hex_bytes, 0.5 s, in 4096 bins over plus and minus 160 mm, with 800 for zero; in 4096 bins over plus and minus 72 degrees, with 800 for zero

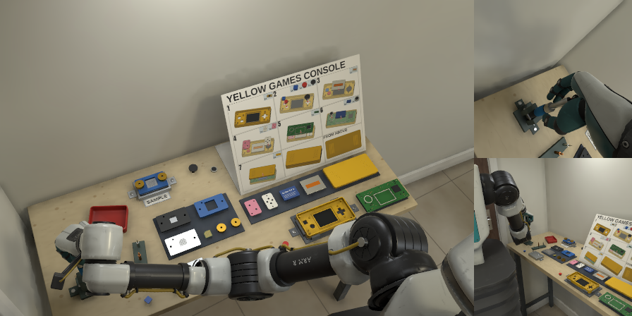R -317 1054 481, 0 100 -1, -81 0 59, 26, tips 15 26 124, 23 68 125, 6 67 125, -10 41 66, -22 39 59. Base. Camera 1993, 3 80 60, 100 -4 0

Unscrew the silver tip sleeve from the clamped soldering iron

7FD7FE7FD7F9807A3EBA5800800800800800800800800800800800800800800800800800800
